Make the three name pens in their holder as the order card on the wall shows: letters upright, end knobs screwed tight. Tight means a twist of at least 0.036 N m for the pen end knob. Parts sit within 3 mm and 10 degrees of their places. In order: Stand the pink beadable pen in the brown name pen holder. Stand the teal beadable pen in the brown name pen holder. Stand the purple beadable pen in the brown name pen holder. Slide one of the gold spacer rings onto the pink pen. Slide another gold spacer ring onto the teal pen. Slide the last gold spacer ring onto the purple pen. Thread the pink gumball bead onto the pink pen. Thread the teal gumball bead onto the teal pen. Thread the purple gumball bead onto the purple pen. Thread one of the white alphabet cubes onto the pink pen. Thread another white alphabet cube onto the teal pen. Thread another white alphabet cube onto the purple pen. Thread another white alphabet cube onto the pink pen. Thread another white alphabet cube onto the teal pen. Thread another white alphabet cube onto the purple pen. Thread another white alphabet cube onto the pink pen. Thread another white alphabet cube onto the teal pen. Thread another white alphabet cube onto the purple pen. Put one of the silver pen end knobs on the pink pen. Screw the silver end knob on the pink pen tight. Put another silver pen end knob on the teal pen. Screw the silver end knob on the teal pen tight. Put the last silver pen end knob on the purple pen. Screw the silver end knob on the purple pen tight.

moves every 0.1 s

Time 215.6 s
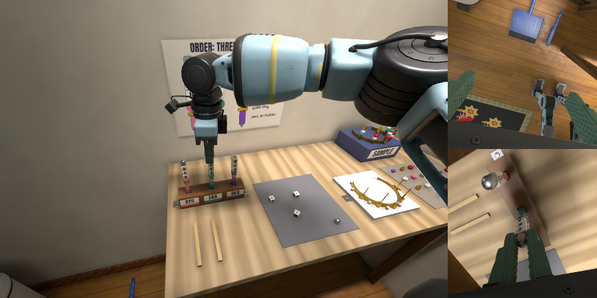C536 R491574344500600500512500599013e561513310 L382556282500600499595500531110e373504206 E482536

R500502500500558499500e497490495
R500502500500558499500
R500502500500558499500e495490495
R501502500500557499500
R500502501501557499500e494489494
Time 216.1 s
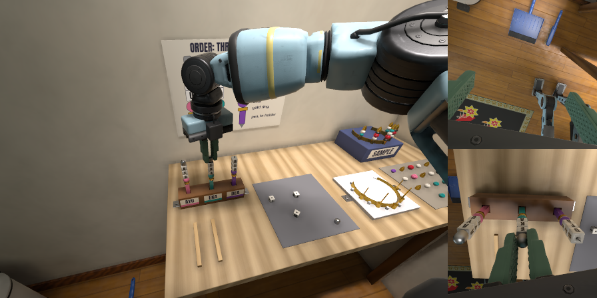C536 R491574344500600500593500537013e559508308 L382556282500600499595500531110e373504206 E482536

R500502500501558499500
R500502500500558500500e494489494
R501502500500558500500
R501502500500558499500e492489493
R500502500500558499500
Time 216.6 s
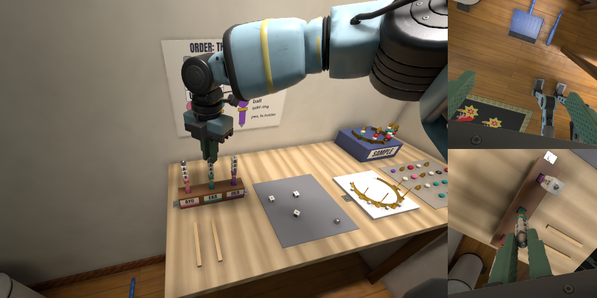C536 R491574344500600500577500436013e555502305 L382556282500600499595500531110e373504206 E482536

R500502500500558499500e490489492
R500503500500554499500
R500502500501534499500
hold
R501502500500502500500
